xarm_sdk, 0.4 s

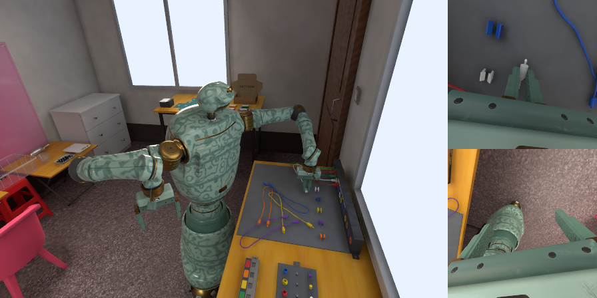R 298 -427 259, 0 1 -100, -36 -93 -1, 110. L 459 319 30, 1 -2 -100, -81 -59 1, 12. Base. Camera 903 -694 860, -63 61 -48, 71 70 -5
right.set_servo_cartesian([298.0, -427.1, 258.6, -179.7, 0.4, -21.0])
right.set_gripper_position(850)
left.set_servo_cartesian([459.4, 319.2, 30.4, 179.4, -1.3, -54.1])
left.set_gripper_position(89)
base.move(0.0, 0.0, 0.0)

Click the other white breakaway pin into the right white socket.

right.set_servo_cartesian([297.5, -427.0, 258.8, -179.7, 0.4, -21.0])
left.set_servo_cartesian([498.9, 352.2, 44.9, 179.3, -17.9, -58.7])
left.set_gripper_position(0)
